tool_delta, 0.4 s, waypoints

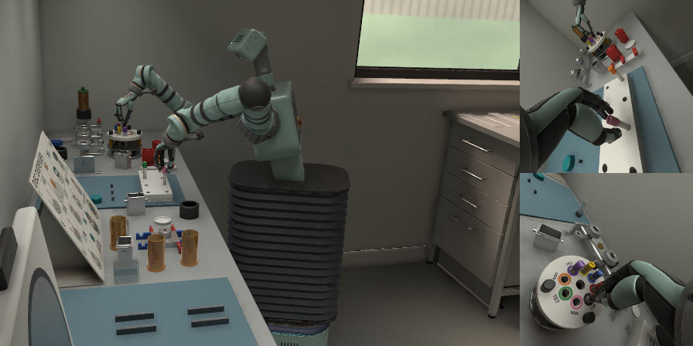R -504 579 2248, 0 100 0, -82 -1 -58, 0, tips 13 33 104, 18 42 104, 4 44 104. L -274 621 1812, 0 100 0, 71 0 -70, 26, tips 13 -20 104, 20 -58 105, 5 -59 105. Base. Camera 713, 2 32 95, 100 -6 0

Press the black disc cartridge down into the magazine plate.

R502502502501500500500t501503499i500505502m500500500 L500499500500500500501t500500500i500500500m500500500 B500500500
